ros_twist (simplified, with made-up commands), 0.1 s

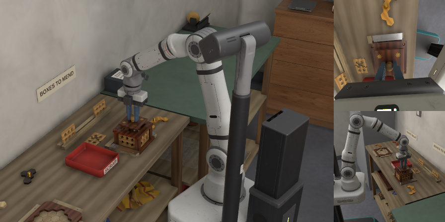R 503 26 123, 1 1 -100, -96 -29 -1, 21. Base. Camera -743 1175 1167, 58 -63 -51, -73 -68 1

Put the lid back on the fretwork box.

twist: {linear: {x: 0.000, y: 0.000, z: -0.030}, angular: {x: 0.00, y: 0.00, z: 0.00}}
gripper: {position: 0.000}
cmd_vel: {linear: {x: 0.000, y: 0.000}, angular: {z: 0.00}}
